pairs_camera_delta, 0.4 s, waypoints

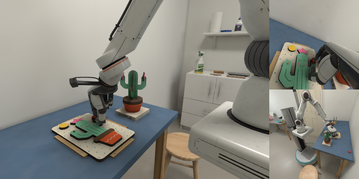R -154 125 613, -5 94 33, -47 -31 83, 13, tips 24 41 155, 25 90 153, 9 61 105, -14 57 93, -30 55 84. Base. Camera 319, 2 -96 -28

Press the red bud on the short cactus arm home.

position x=+3 y=+15 z=+2 rotation rx=-0.3 ry=+0.0 rz=-0.6 grip=+2 thumb thumb_x=+0 thumb_y=+0 thumb_z=+0 index index_x=-2 index_y=+4 index_z=+6 middle middle_x=+0 middle_y=+0 middle_z=+0 ring ring_x=+0 ring_y=+0 ring_z=+0 little little_x=+0 little_y=+0 little_z=+0 | base forward=+0 left=+0 turn_left=+0.0
